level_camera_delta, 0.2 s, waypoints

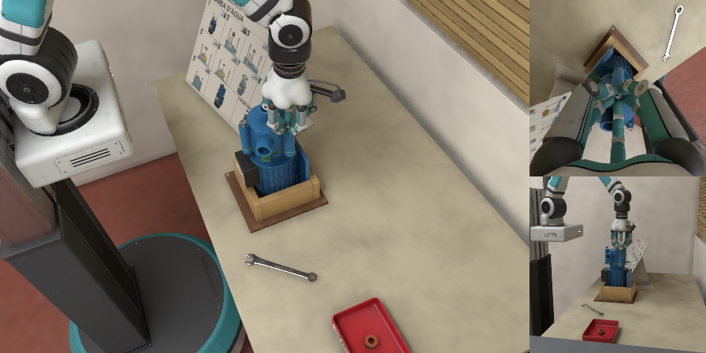R -8 699 690, -5 100 4, -98 -5 -19, 13, tips 0 -14 145, 14 -6 146, 10 12 147, -7 11 146, -13 -3 146. Base. Camera 973, -6 78 62, 100 8 0

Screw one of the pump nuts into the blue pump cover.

R499497499500500500496t500501500i500500500m498497499r501500500l501500500
